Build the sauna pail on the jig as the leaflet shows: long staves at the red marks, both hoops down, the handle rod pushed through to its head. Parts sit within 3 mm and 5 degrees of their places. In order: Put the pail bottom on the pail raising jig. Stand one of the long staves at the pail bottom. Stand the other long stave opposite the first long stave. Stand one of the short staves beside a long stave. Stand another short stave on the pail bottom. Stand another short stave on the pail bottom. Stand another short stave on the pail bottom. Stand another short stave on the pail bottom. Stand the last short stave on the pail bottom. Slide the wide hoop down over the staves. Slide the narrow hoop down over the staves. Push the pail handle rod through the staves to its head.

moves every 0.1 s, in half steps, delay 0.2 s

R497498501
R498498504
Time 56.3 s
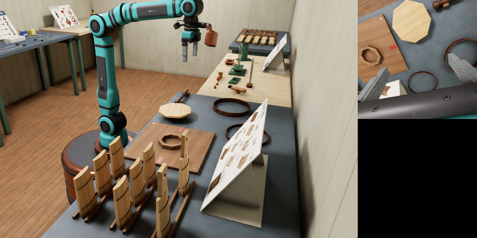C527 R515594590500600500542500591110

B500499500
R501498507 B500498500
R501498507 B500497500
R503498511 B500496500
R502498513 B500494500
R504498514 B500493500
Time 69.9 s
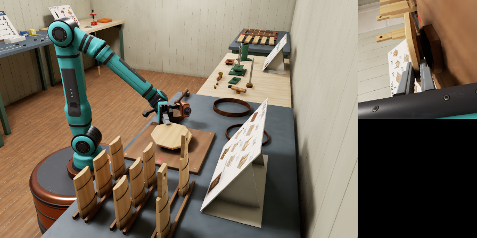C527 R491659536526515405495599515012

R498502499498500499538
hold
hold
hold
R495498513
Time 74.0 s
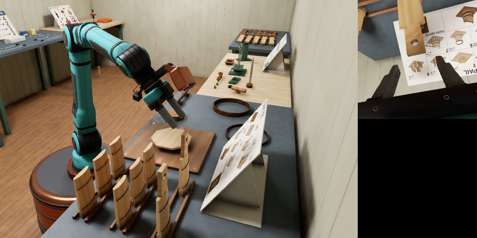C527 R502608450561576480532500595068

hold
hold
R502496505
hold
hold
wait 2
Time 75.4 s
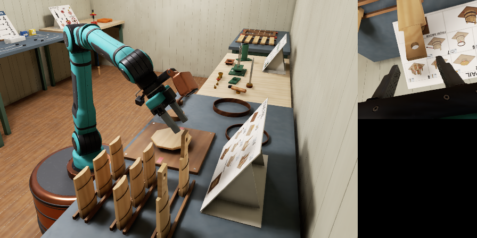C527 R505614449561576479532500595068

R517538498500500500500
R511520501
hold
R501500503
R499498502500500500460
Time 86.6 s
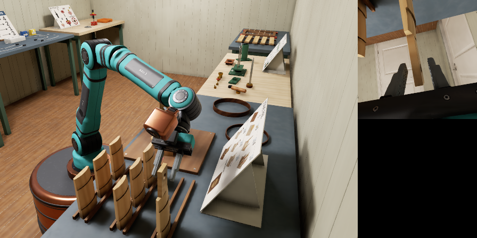C527 R491628399474559423595500468039

hold
hold
R498496504500500500461
hold
hold
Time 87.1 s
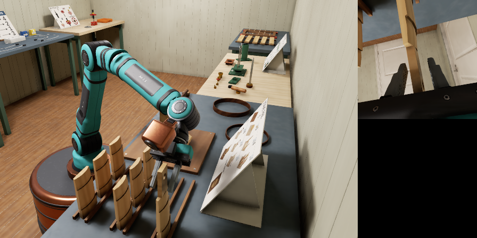C527 R490632397474559423595500468038

hold
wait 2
R499482502
R498466504
R505440516500496500500
R513424534500490500500
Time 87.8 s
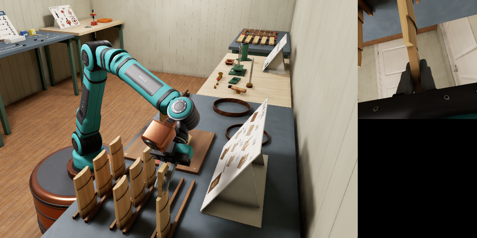C527 R490631397474559424595500468013

R533430570498478499500
R551450603498468499500
R563472627498462499500
R569484637500458500500
R571490641501458498500
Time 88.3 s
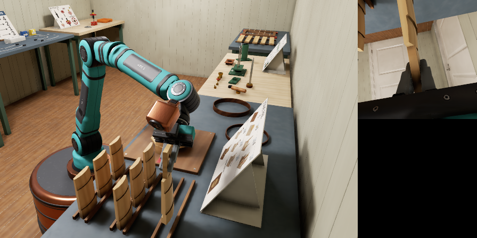C527 R495619409484559421598500480013

R570492643501456498500
R570492643501456498500
R569492645500456500500
R566492647502456501500
R562492650500456500500
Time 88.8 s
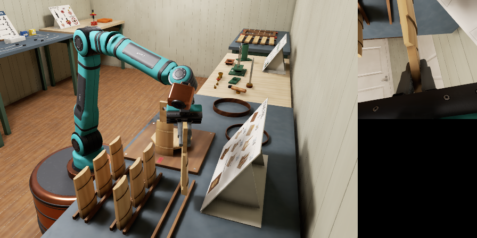C527 R509618437508558419600500509013

R552492651501456498500
R543492655501454498500
R530492658503454499500
R521492659503454499500
R507492659500454500500
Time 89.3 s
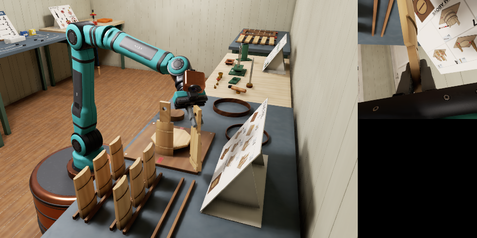C527 R520616467532558425592500539013

R497494660500454500500
R484494660500454500500
R478494659503456499500
R473492658503456499500
R473492658503456499500
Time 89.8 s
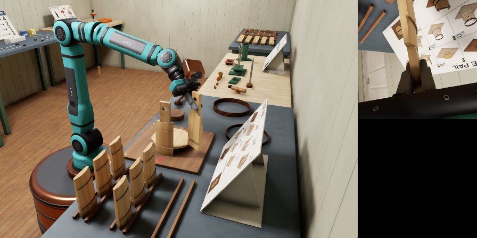C527 R520615499553558438575501566013

R470494659500456500500
R470494659500456500500
R470496659500456500500
R470502652502456501500
R473528617502460501500
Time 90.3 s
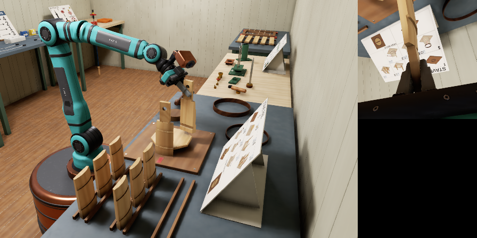C527 R514614531569558457553501585013

R478550574503468499500
R483554527
R488544498500490500500
R490524490500496500500
hold
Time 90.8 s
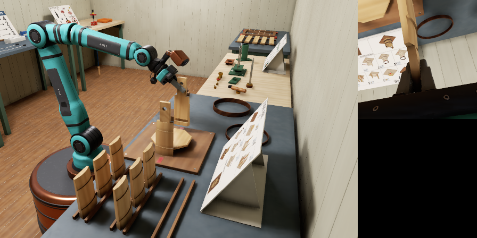C527 R509621549577559473533500594013

hold
hold
R498498499
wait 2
R495506493
R492514485
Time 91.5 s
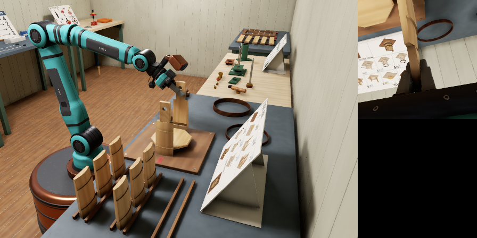C527 R508624547577559474532500595013

R490520476501500503500
R489520474
R489514474
R490506476
R490500481
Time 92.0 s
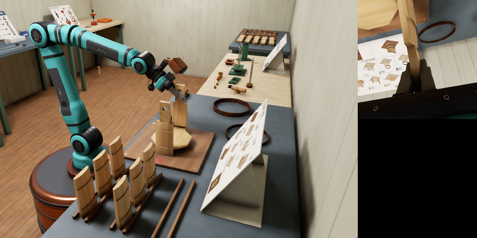C527 R507627543576560475531500595013

R492498485
R494498490
R496498495498500499519
hold
hold
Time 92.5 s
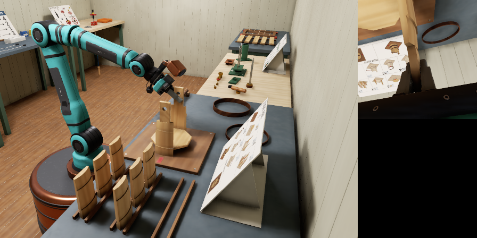C527 R506628540576560475532499595013

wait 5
R498498499
hold
hold
hold
R492488502
R485472506
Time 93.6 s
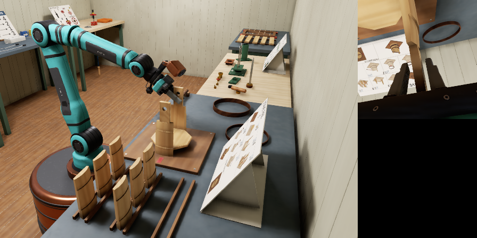C527 R506628540576559474532500595032

R474444511
R463416514
R457390516503506504500
R451378507504514509512
R434410471510534519500
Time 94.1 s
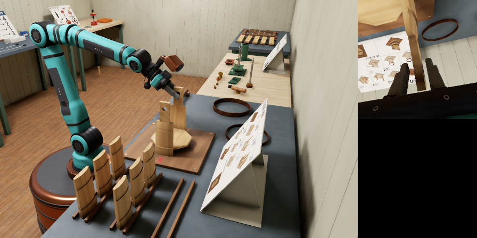C527 R501619541576559474532500595032

R415452431514552528500
R397496401520564531500
R391522386521568532500
R392536380525568529500
R399542377528568529500
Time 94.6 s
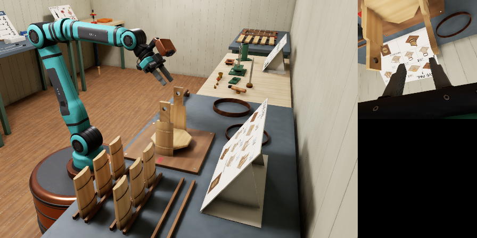C527 R487606531557572462557499582044

R413546371531570526500
R427548367534572525500
R446548364538572523500
R464548360540572519500
R487548361541572513500
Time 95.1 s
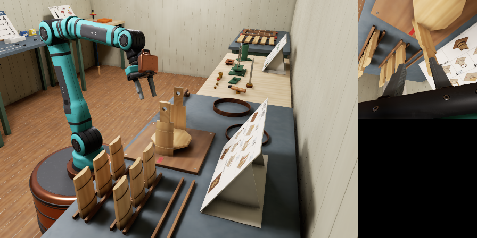C527 R469615505523589460588498547044

R505546361540570510500
R522544364538568505500
R533542368538564502500
R536542379533560498500
R535540394530552496500
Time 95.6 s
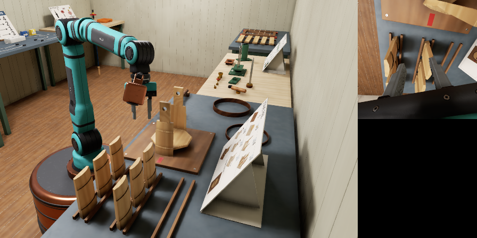C527 R470624477501598482600499499044

R526538423521538495500
R518530450514524496500
R510520478
R502508492
hold
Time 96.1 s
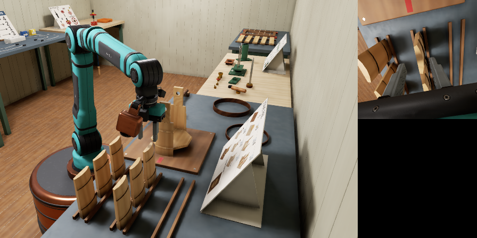C527 R476632460500600499595500469044

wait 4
R501498503
hold
hold
R501508503
R500522504
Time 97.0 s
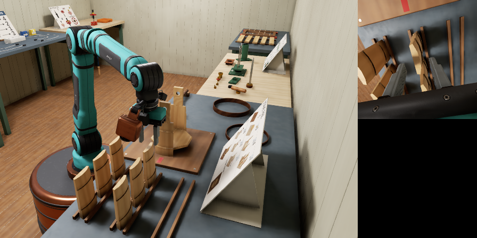C527 R476633459500600500595500468044

R500548504
R500566504
R501564503
R501552503
R501528503
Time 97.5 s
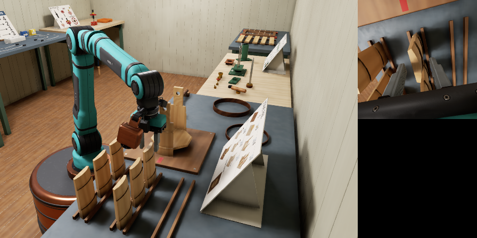C527 R477642459500600500595500468044

hold
hold
R499498502500500500460
R499498502500500500460
R499498502500500500460
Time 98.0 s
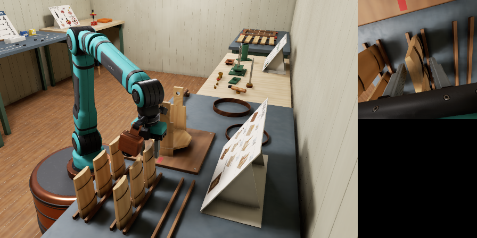C527 R477646459500600500595500468042

R499496502500500500480
hold
hold
R496484503
R498468504
R508442511500496500500
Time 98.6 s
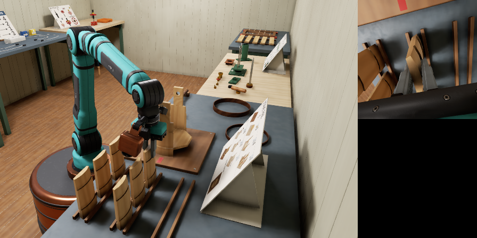C527 R477646459500600500595500468016

R524428522500492500500
R556436544500484500500
R587458566500476500500
R611480581500468500500
R619492587500466500500
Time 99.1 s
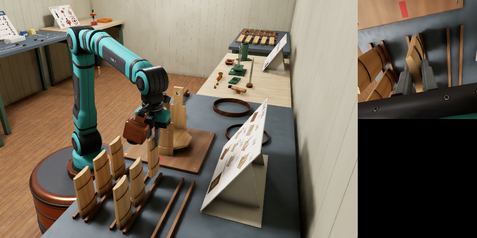C527 R484635464500600500597500475016

R622498589501466498500
R621500591501466498500
R619500594501464498500
R614500601501464498500
R604500611501464498500
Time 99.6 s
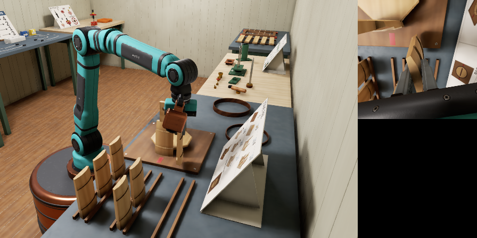C527 R508635482499600500600501500016

R592500620501464498500
R573500630501464498500
R554500639501464498500
R532500647501466498500
R513500648500468500500
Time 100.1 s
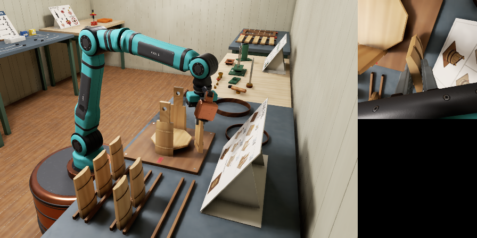C527 R525636507500600500597500525016

R491504638500472500500
R474508620500476500500
R465512581501484498500
R465512543501490498500
R475510516
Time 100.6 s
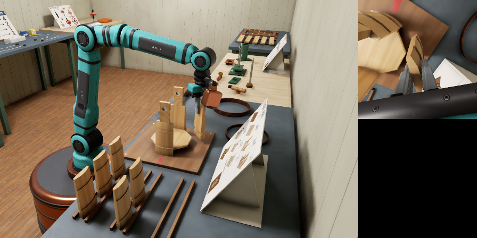C527 R524637533500600499590501543016

hold
hold
hold
hold
R497496501
hold
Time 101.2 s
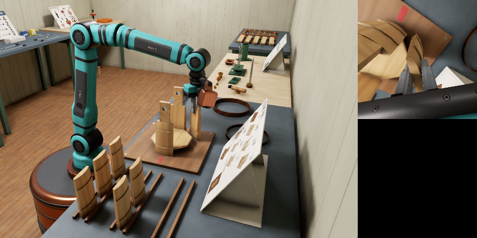C527 R521639534500600500589500545016

R496496498
hold
R496496498
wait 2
R495506502502500501500
R489514499
R482520495
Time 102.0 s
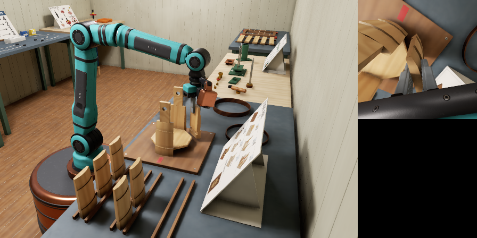C527 R521639534500600500589500545016

R475520491
R472512489
R473506490
R480500491
R483498493
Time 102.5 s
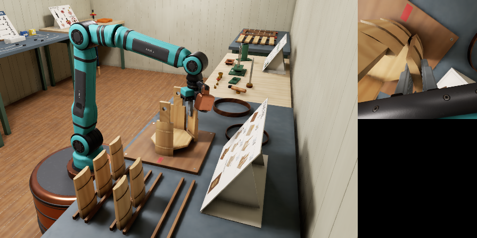C527 R517642533500600501589500545016

hold
R492498498500500500519
hold
hold
hold
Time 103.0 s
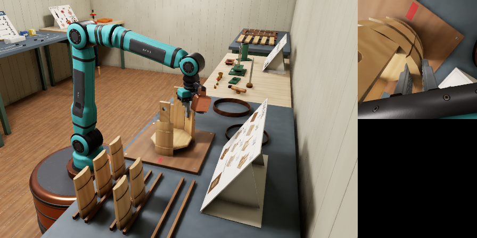C527 R515643531500600501589500545035

hold
hold
hold
hold
R499486502
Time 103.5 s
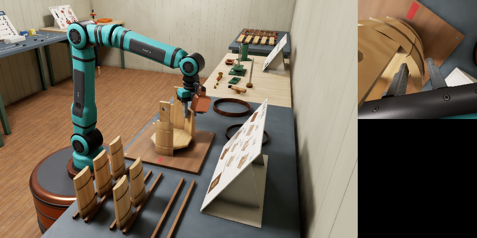C527 R515643531500600501589500545035

R499470502
R499440502
R494416499498502499508
R461414488490510497500
R421428473480520496500
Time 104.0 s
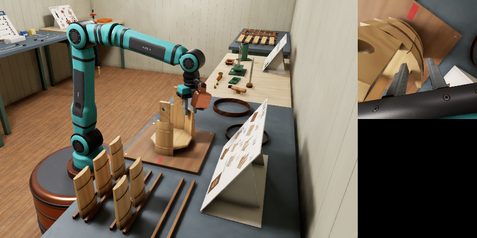C527 R515635531500600500590500545041

R384456462469528494500
R366480457464532494500
R358496455462534495500
R355502453460536494500
R352502449459536496500
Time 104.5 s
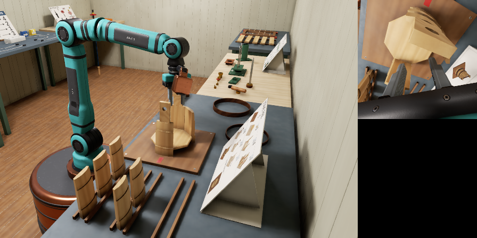C527 R494627524502598482596503527043

R353502443458538498500
R357502432457538499500
R364502419454538500500
R377500404454538500500
R390500388456536501500
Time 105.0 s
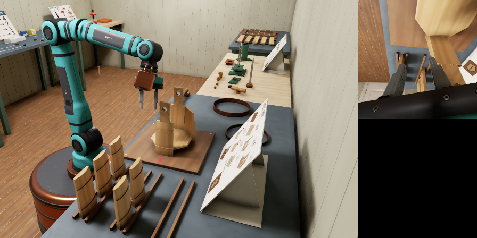C527 R466627511497589455600504500043

R412500373460534503500
R431500363461532504500
R452504367465528506500
R466508379470524504500
R479512409478516504500
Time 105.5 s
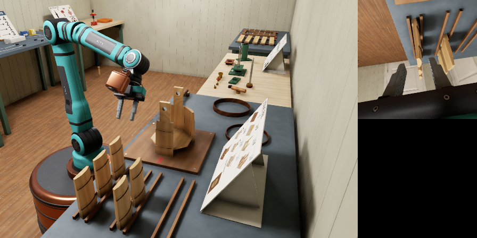C527 R449628485483574435597501476043

R487516440485510503500
R491514470
hold
R499502497
R500498500
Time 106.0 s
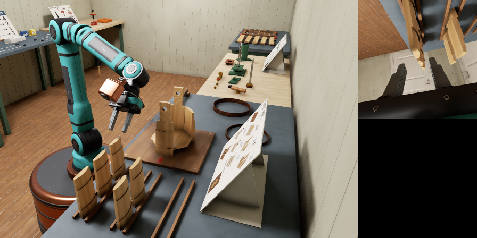C527 R446631473476566429595500469043

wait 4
R499498502
hold
hold
R498506499
R497514494
R493532483
R491546475
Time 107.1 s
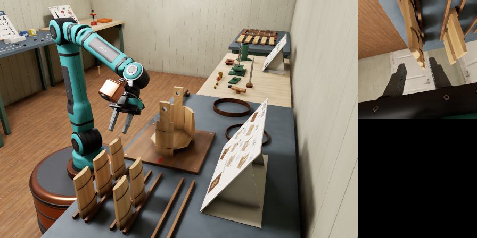C527 R446631472476566429595500469043

R488556468
R488558468
R489548474
R492534482
R494518490
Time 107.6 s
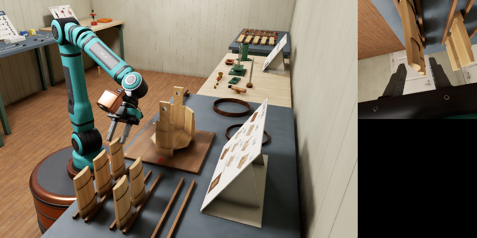C527 R445641467476566429595500469043

hold
hold
R499498502500500500460
R499498502500500500460
R499498502500500500460
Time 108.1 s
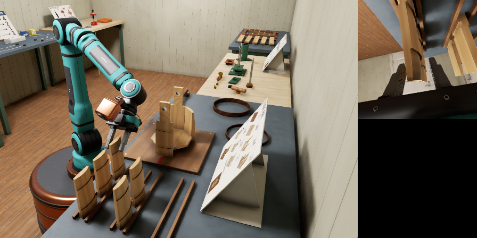C527 R444645465476566429595500468043

R499498502500500500480
hold
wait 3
R497484501
R497468501
R496438503
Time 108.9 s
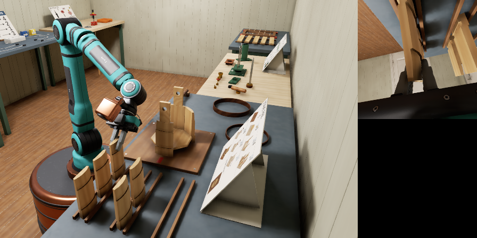C527 R444645465476566429595500468016

R496412503
R504384502
R511370501
R537368499
R562380499
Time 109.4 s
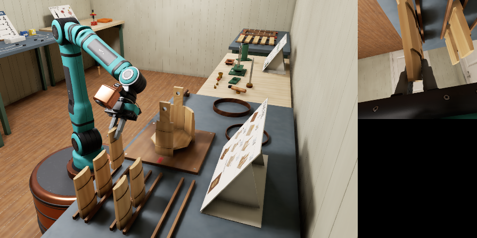C527 R445627465476566429595500468016

R595410497
R618442496
R634474496
R641494499
R640508510
